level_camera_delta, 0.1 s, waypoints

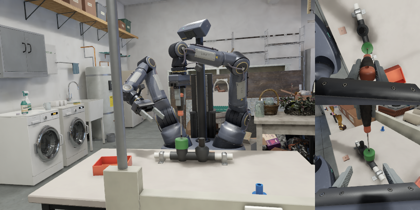R -15 185 1200, 66 53 -53, -63 0 -78, 77. L 94 110 1101, 0 100 0, -55 0 -83, 32. Base. Camera 373, -1 10 99, 100 5 0

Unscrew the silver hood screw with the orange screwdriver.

R500499500 L500502502501440499492 B500500500
